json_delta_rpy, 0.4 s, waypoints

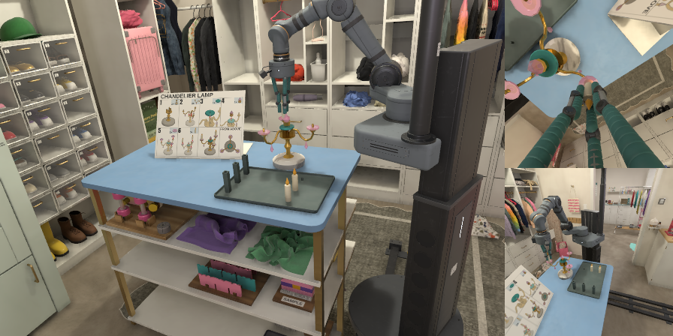R 538 92 196, 1 0 -100, 87 49 1, 18. Base. Camera -483 1107 599, 71 -57 -41, -65 -75 -9

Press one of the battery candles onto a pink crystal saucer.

{"arm": {"position": {"x": -1.0, "y": 0.6, "z": -17.6}, "rotation": {"roll": 0.0, "pitch": 0.2, "yaw": 0.1}, "grip": 0.00}, "base": {"forward": -0.1, "left": 0.1, "turn_left": 0.0}}
